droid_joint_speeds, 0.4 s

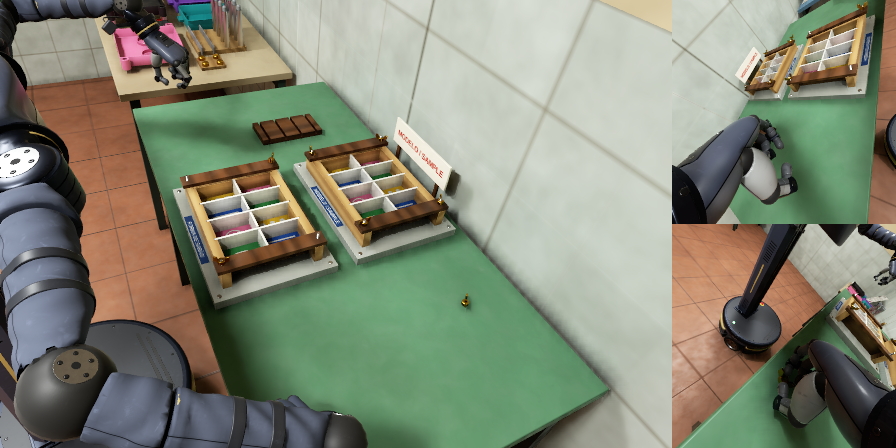R joints 99 102 -122 70 124 -94 -134, 227 -623 10, 0 0 -100, -13 99 0, 2, tips 18 34 106, 19 59 107, 6 44 64, -10 41 57, -21 40 52. L joints 81 78 -74 117 102 -61 -18, 460 269 172, 0 0 -100, -57 82 0, 12, tips 17 -28 107, 17 -67 108, 7 -44 74, -10 -40 66, -21 -39 60. Torso joints 656. Base. Camera 68 -884 801, 48 55 -68, 80 -60 9

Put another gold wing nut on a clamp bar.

[0.08, 0.23, 0.33, 0.75, -0.18, -0.08, 0.58, 0.99, -0.002, 0.003, 0.000, 0.000, -0.004, 0.000, 0.000, 0.003, -0.004, -0.002, 0.002, -0.001, -0.002, 0.004, -0.004, 0.00, 0.00, 0.00, 0.00, 0.00, 0.00, 0.00, 0.87, 0.000, 0.000, 0.000, 0.000, 0.000, 0.000, 0.000, 0.000, 0.000, 0.000, 0.000, 0.000, 0.000, 0.000, 0.000, -0.002, 0.000, 0.000, 0.000]
